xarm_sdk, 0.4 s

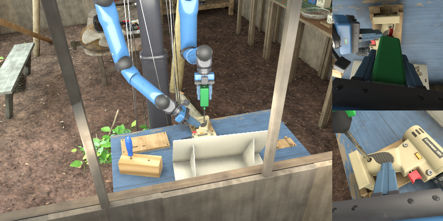R 400 207 882, 16 78 -61, 98 -21 -1, 0. L 377 247 1036, 22 -2 -98, 10 99 0, 46. Base. Camera 1677 48 1854, -83 0 -56, 5 100 -7
right.set_servo_cartesian([400.2, 206.8, 882.3, -179.3, -52.3, 77.5])
right.set_gripper_position(0)
left.set_servo_cartesian([376.7, 246.9, 1035.7, -179.9, 12.8, 174.2])
left.set_gripper_position(418)
base.move(0.0, 0.0, 0.0)

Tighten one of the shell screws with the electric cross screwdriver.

right.set_servo_cartesian([400.9, 210.1, 879.5, -179.2, -52.1, 77.5])
left.set_servo_cartesian([377.1, 248.3, 1047.5, -180.0, 12.7, 173.3])
left.set_gripper_position(328)
base.move(-0.1, 0.1, 0.0)
